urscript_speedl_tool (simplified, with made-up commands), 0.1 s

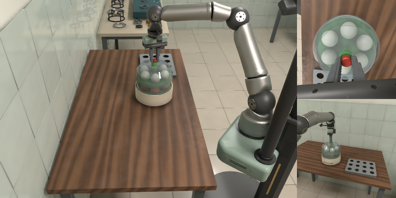R 32 643 1196, 0 100 0, -96 0 -29, 20. Base. Camera 872, 0 60 80, 100 0 0

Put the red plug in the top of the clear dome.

speedl(in_tool([0.004, 0.001, -0.010, 0.00, 0.00, 0.00]), a=5)
rq_move(230)
set_base([0.000, 0.000, 0.00])
